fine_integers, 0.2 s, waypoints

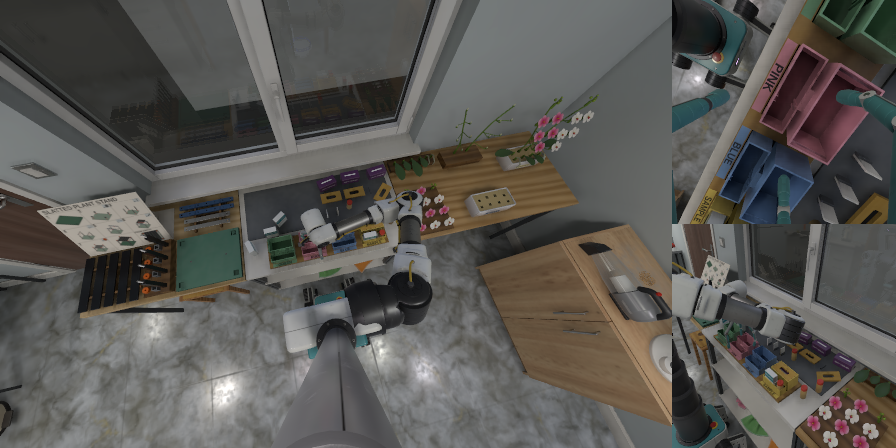R 357 -2 867, 0 0 -100, 100 0 0, 133, tips 0 -74 200, 62 36 200, -63 36 200. Base. Camera 37 -17 1930, 35 -8 -93, -22 -97 0
35657,-211,86684,-22231,-22182,24,13295,0,-7428,20001,6244,3589,20029,-6272,3602,20006,0,0,0

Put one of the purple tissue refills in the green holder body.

41821,-4902,87264,-22242,-22182,29,13777,0,-7557,19950,6536,3734,19934,-6523,3723,19910,6,4,3
